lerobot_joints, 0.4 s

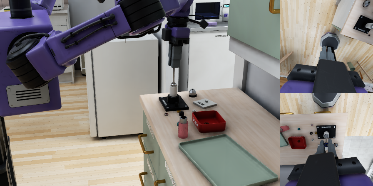R joints 118 23 72 85 -26 -107 -91, 509 -70 150, -7 0 -100, -3 100 0, 14. L joints 152 41 53 114 -15 -101 87, 401 157 217, 0 0 -100, 0 -100 0, 5. Torso joints 776. Base. Camera 90 -1077 467, 26 89 -36, 96 -29 -2
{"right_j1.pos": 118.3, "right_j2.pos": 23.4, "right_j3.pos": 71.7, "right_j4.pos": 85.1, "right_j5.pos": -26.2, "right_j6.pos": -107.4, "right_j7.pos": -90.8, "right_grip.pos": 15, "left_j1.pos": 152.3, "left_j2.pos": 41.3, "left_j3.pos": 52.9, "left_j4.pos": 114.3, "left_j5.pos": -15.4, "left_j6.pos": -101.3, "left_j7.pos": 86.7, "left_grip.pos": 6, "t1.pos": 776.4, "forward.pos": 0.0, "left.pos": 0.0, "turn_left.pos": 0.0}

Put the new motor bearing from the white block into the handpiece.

{"right_j1.pos": 128.3, "right_j2.pos": 22.0, "right_j3.pos": 57.8, "right_j4.pos": 88.9, "right_j5.pos": -22.8, "right_j6.pos": -91.1, "right_j7.pos": -41.0, "right_grip.pos": 0, "left_j1.pos": 152.1, "left_j2.pos": 41.2, "left_j3.pos": 52.9, "left_j4.pos": 113.8, "left_j5.pos": -15.2, "left_j6.pos": -101.5, "left_j7.pos": 86.5, "left_grip.pos": 0, "t1.pos": 775.0, "forward.pos": 0.1, "left.pos": 0.0, "turn_left.pos": 0.0}
